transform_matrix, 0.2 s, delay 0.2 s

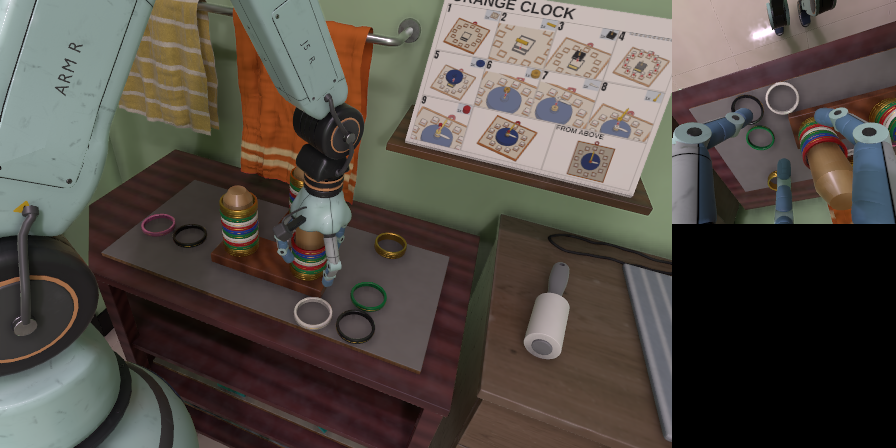R 335 -153 913, 0 1 -100, 72 70 1, 79, tips 0 -48 147, 41 23 147, -41 24 147. Base. Camera -165 -337 1411, 75 24 -62, 36 -93 8
matrix: -0.697 0.717 0.002 0.335 0.717 0.697 0.007 -0.153 0.003 0.007 -1.000 0.913; gripper: 0.079; thumb: 0.000 -0.048 0.147; index: 0.041 0.023 0.147; middle: -0.041 0.024 0.147
base: 0.000 0.000 0.000

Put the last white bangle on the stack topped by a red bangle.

matrix: -0.735 0.679 0.000 0.331 0.679 0.735 0.004 -0.155 0.002 0.003 -1.000 0.826; gripper: 0.082; thumb: 0.000 -0.049 0.147; index: 0.043 0.025 0.147; middle: -0.043 0.025 0.147
